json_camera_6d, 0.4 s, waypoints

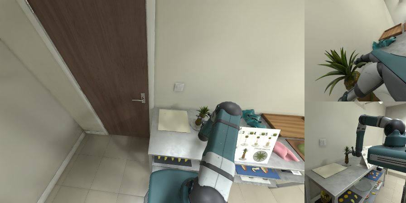R 467 124 928, -12 -51 85, 99 -13 6, 94, tips 15 -9 124, 24 101 125, 6 101 125. Base. Camera 919, 0 -71 -70
{"arm": {"position": [0.467, 0.124, 0.928], "rotation": [-0.081, -0.851, -0.518, 0.989, -0.133, 0.064], "gripper": 0.094, "thumb": [0.015, -0.009, 0.124], "index": [0.024, 0.101, 0.125], "middle": [0.006, 0.101, 0.125]}, "base": [0.000, 0.000, 0.000]}

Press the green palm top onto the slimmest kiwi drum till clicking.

{"arm": {"position": [0.450, 0.148, 0.913], "rotation": [-0.081, -0.851, -0.518, 0.989, -0.134, 0.065], "gripper": 0.093, "thumb": [0.015, -0.007, 0.124], "index": [0.024, 0.100, 0.126], "middle": [0.007, 0.101, 0.126]}, "base": [0.000, 0.000, 0.000]}
